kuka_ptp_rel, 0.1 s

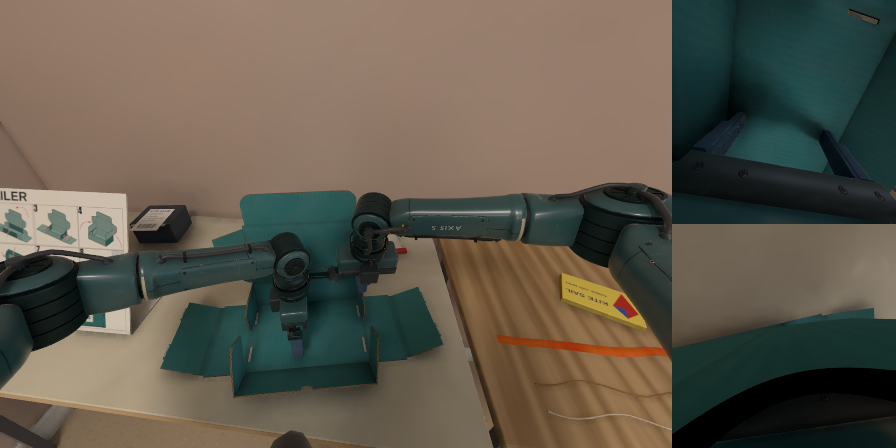R joints 87 33 -99 98 -103 76 -109, 495 -125 83, 17 -1 -99, -6 -100 0, 0. L joints 78 15 -98 84 80 -77 -21, 460 19 15, 0 0 -100, -100 3 0, 103. Torso joints 321. Base. Camera 114 -12 526, 81 -12 -58, -14 -99 0

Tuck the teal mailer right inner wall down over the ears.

R: PTP_REL {A1 0.07, A2 0.07, A3 0.00, A4 0.28, A5 -0.08, A6 0.05, A7 0.21}
L: PTP_REL {A1 1.99, A2 1.24, A3 1.31, A4 2.45, A5 1.33, A6 -2.10, A7 0.40}
L: GRIP(103.7)
